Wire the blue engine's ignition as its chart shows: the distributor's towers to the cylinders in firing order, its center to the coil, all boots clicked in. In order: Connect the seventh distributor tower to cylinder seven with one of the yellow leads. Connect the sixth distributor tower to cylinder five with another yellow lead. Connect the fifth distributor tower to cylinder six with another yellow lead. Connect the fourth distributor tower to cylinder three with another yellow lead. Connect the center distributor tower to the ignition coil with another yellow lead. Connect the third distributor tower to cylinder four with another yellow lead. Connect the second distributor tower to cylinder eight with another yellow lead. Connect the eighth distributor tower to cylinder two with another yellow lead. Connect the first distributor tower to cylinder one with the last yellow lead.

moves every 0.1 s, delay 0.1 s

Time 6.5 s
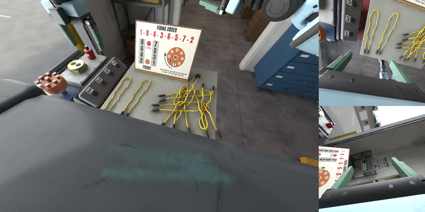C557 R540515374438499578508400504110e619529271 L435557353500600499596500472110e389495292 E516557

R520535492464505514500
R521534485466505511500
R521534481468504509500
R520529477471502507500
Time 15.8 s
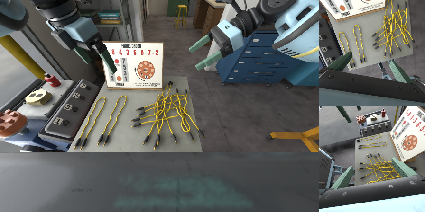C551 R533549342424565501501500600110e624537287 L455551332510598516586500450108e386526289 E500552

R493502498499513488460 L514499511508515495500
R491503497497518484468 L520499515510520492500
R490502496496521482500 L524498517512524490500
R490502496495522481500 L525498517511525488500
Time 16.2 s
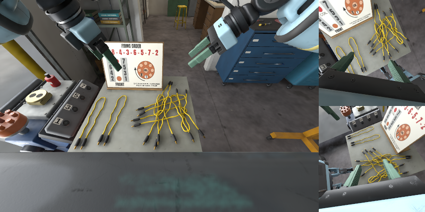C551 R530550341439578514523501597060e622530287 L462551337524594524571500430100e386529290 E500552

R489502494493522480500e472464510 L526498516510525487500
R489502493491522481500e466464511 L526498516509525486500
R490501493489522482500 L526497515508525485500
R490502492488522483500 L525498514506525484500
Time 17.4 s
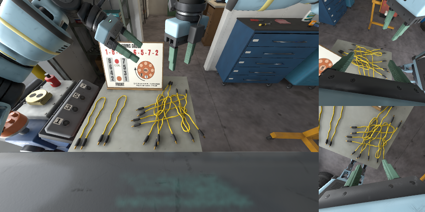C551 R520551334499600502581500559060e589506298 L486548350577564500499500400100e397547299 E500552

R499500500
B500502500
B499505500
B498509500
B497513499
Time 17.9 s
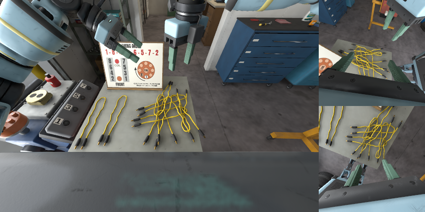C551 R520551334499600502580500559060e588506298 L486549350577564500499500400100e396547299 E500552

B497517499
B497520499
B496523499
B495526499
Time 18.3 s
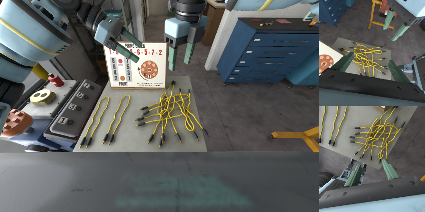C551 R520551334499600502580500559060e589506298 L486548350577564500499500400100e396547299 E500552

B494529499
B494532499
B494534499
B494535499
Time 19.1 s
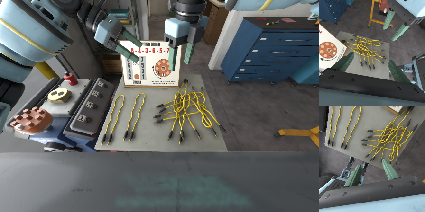C551 R520551334499600502580500559060e589506298 L486549350577564500499500400100e396547299 E500552

B493538499
B493538499
R501500500 B493538499
B493536498
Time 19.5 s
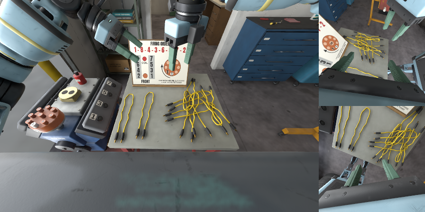C551 R520551334499600502580500559060e589506298 L486549350577564500499500400100e396547299 E500552

B494534499
B494533499
B494531499
B495528499
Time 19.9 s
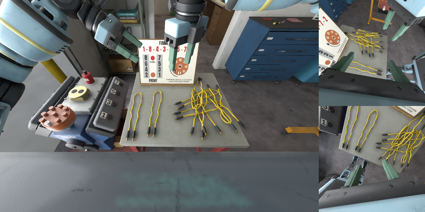C551 R520551334499600502580500559060e589506298 L486548350577564500499500400100e397547299 E500552

B496525499
B496522499
B496518499
B497515499
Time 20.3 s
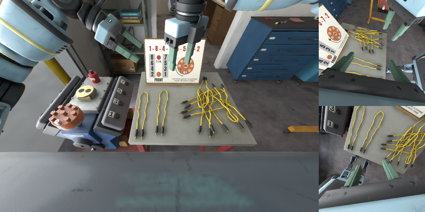C551 R520551334499600502580500559060e589506298 L486548350577564500499500400100e397547299 E500552

B498512500
B499508500
hold
hold
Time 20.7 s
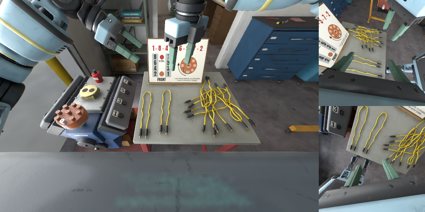C551 R520551334499600502580500559060e589506298 L486548350577564500499500400100e397547299 E500552

hold
hold
hold
R499501500
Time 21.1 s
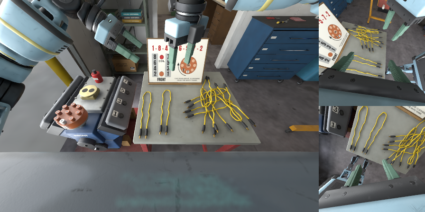C551 R520551334499600502580500559060e589506298 L486548350577564500499500400100e396547299 E500552

R499508499498502499500
R498518498496505497500
R496532496493509495500
R493545494490513494500
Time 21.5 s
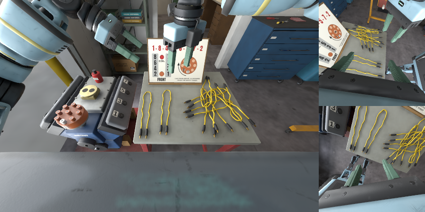C551 R520555334501600499582500557060e587508299 L486548350577564500499500400100e396547299 E500552

R491553493488515494500e482522514
R491555493488515494500e481525513
R492555492487516495500e482530513
R491554491486516496500e482534512
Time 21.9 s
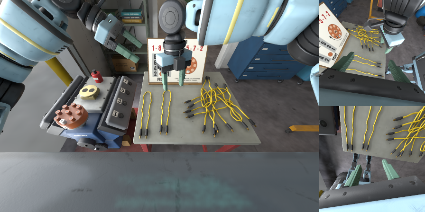C551 R517576331508598482592500538060e580517305 L486549350577564500499500400100e397547299 E500552

R490557492486516496500e483539512
R489555492486515497500e483540509
R490555492486515498500e484543506
R489553492487516499500e485543503
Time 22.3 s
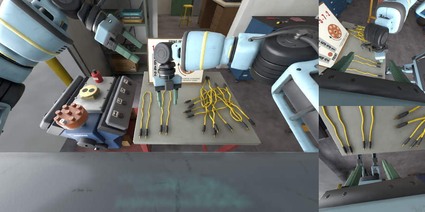C551 R512600327506591459599500515060e572533309 L486549350577564500499500400100e397547299 E500552

R489553492487515500500e485545501
R490548493488514500500e486543499
R492535496491511500500e489532497
R495523497494507501500e492521497
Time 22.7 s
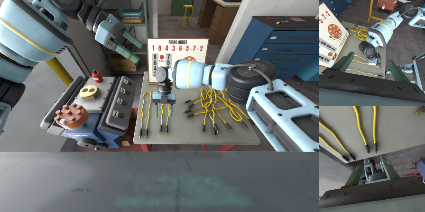C551 R507622325496581442600500493060e566552310 L486549350577564500499500400100e397547299 E500552

R498511499e497509499
hold
R500501500500500500500
R500499500
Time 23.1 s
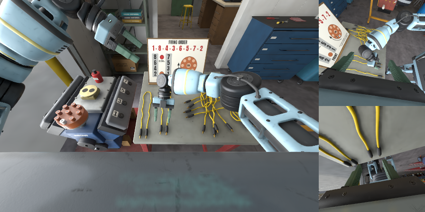C551 R506629324491578438599500486060e564558309 L486549350577564500499500400100e397547299 E500552

R500501499500500500468
R499507496
R497515492500499500500
R496522489499498500500
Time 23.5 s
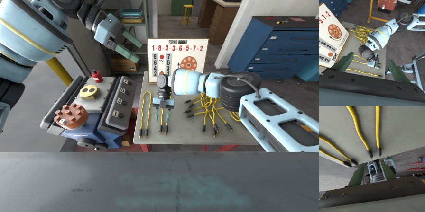C551 R506630323491578438599500486041e564559309 L486548350577564500499500400100e397547299 E500552

R496525488499498500500
R497522491500499500500
R499517495
R500512498
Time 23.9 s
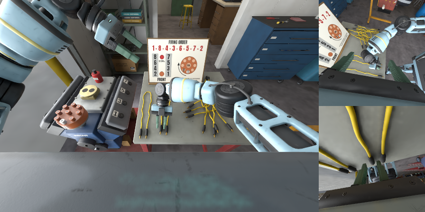C551 R504639319493577437599500489028e562565308 L486548350577564500499500400100e397547299 E500552

R500508499
R500505500
hold
hold
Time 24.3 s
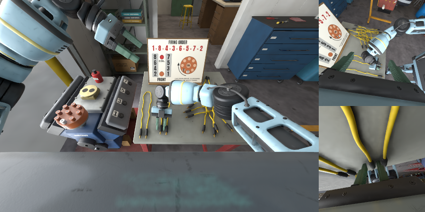C551 R504642319493577437599500489028e561567307 L486548350577564500499500400100e396547299 E500552

hold
R500502499501500499488
R501500499501500499472
R502499499
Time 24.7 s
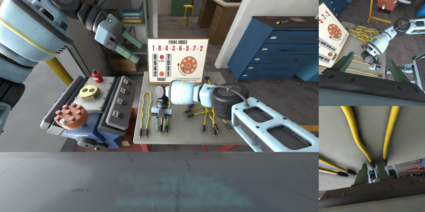C551 R504642318492577437599501489020e561567307 L486549350577564500499500400100e396547299 E500552

hold
hold
hold
hold
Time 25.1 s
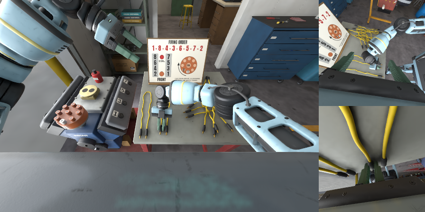C551 R504642318493577437599500489014e562566307 L486548350577564500499500400100e396547299 E500552

R500494501 L500501500500500500510
R500486501e504488503
R502475501501499500500e509479505 L500500500
R505466502503497500500e515472505
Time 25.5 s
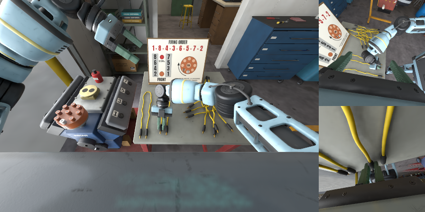C551 R504639318493578437599500489014e562564308 L486548350577564500499500400110e396547299 E500552

R512459505509493500500e522462505
R520456507515489500500
R526454510520485501500
R529454512523483502500
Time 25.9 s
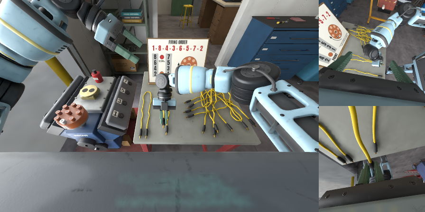C551 R510622320499585448600500499014e572548310 L486548350577564500499501400110e397547299 E500552

R530453513524483503500e538449489
R529453513523483504500e538453484
R528452512523482506500e543460478
R528451512523482508500e547468473
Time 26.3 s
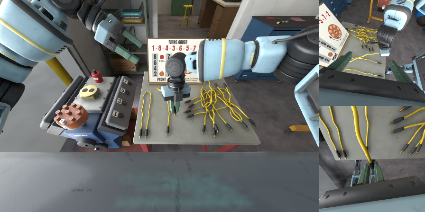C551 R522602325504598481597501524014e588527305 L486548350577564500499500400110e397547299 E500552

R528450512523482509500
R527451512522483510500
R525451512520483512500 L500502500
R525450511519482514500 L500505500
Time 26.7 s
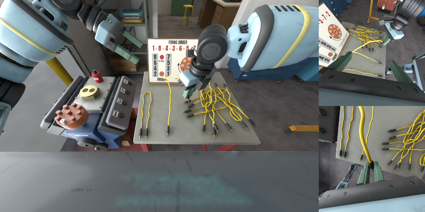C551 R534581330491598515587500550014e610517292 L486549350577564500499500400110e397547299 E500552

R525449510519482515500e548509457 L500509500
R524449509519483516500e544514456 L500513500
R524448508517483518500e536518459 L499517500
R523448508515483518500e529519464 L498521500
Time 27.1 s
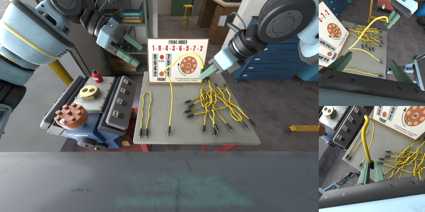C551 R545559334463586536570500571014e630520274 L486552350577564500499501400110e396549298 E500552

R520449507513485517500e519515474 L498524501
R516452505510488514500e511509484 L498529501
R509452503506493508500 L498527501
R503454501503497504500 L498526500
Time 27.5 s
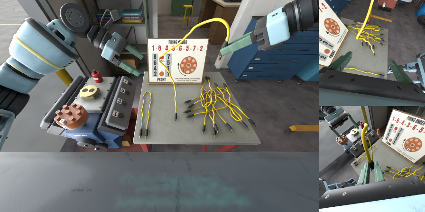C551 R553537336436566540553500585014e639526262 L485563350577564500499500400110e394554297 E500552

R500457500 L498528500
R500458501 L498528500
R500457501e488479509 L498526501
R500457501e488478507 L499523501
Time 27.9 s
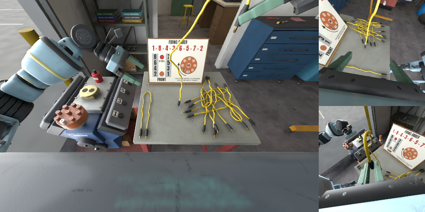C551 R555517337433563540551500586014e637521265 L485574350577564500499500400110e393560295 E500552

R499458500500500500500e487479507 L499519500
R499462500e487482507 L499515500
R500471500e490485504 L499510500
R500483501 L500507500
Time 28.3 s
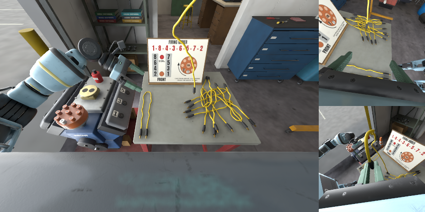C551 R554499337433563539550500586014e631512268 L484583350577564500499500400110e392564293 E500552

R500491500 L500503500
hold
hold
hold
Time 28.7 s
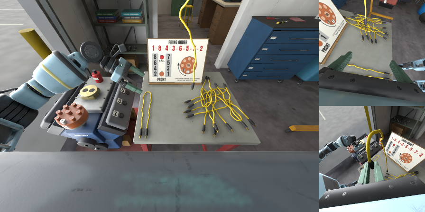C551 R554495337433563539551500586014e629509269 L484585350577564500499500400110e392565293 E500552

hold
hold
hold
hold
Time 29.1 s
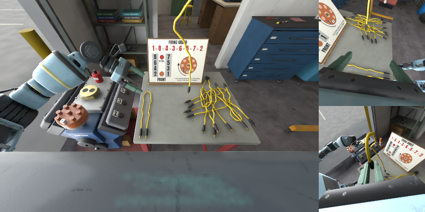C551 R554495337433563539551500586014e629510269 L484585350577564500499500400110e392565293 E500552

hold
hold
hold
hold
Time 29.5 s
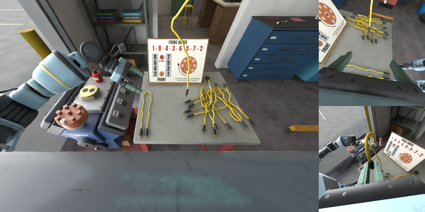C551 R554495337433563539551500586014e629510269 L484585350577564500499500400110e392565293 E500552

hold
hold
hold
hold
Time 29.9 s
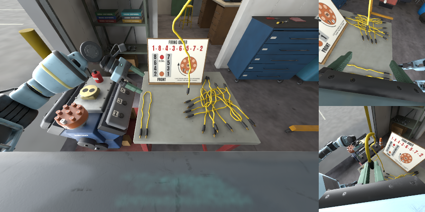C551 R554495337433563539551500586014e629510269 L484585350577564500499500400110e392565293 E500552

hold
hold
hold
hold
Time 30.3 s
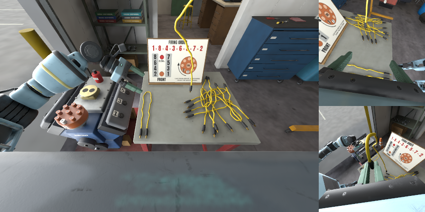C551 R554495337433563539551500586014e629510269 L484585350577564500499500400110e392565293 E500552

hold
hold
hold
hold
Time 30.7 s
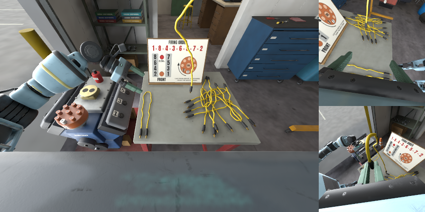C551 R554495337433563539551500586014e629510269 L484585350577564500499500400110e392565293 E500552

hold
hold
hold
hold
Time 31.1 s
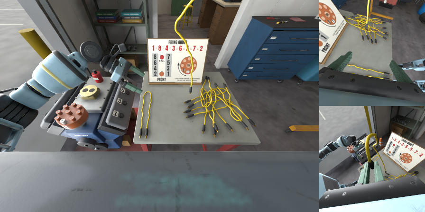C551 R554495337433563539551500586014e629510269 L484585350577564500499500400110e392565293 E500552

hold
hold
hold
hold
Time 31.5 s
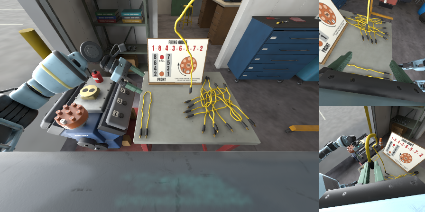C551 R554495337433563539551500586014e629510269 L484585350577564500499500400110e392565293 E500552

hold
hold
L508503501500497500500
L519507502499494500500
L534513504499490500500
